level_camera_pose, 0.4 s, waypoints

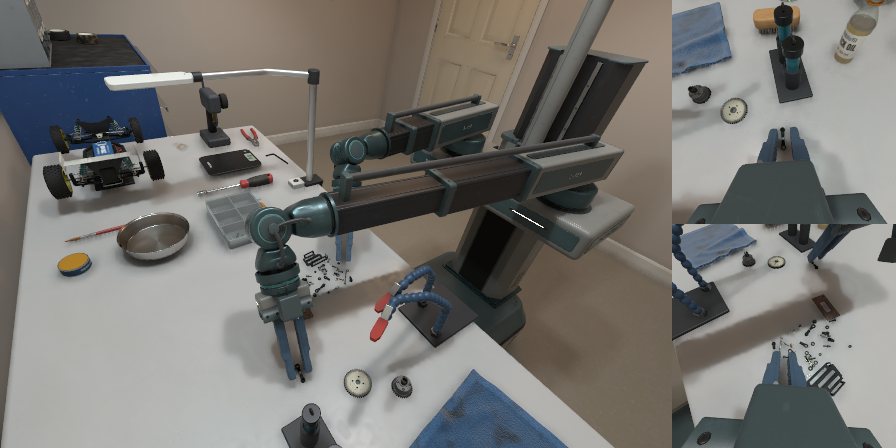R 60 497 534, 2 77 -63, -99 8 6, 10. L -18 512 275, 26 83 -49, -89 1 -45, 17. Camera 1277, 5 61 79, 100 -9 0
R515624384502577437401508506010 L496628319526583451411501455017

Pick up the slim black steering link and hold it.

R515624384502577437401508507010 L496631318522588459411501455017
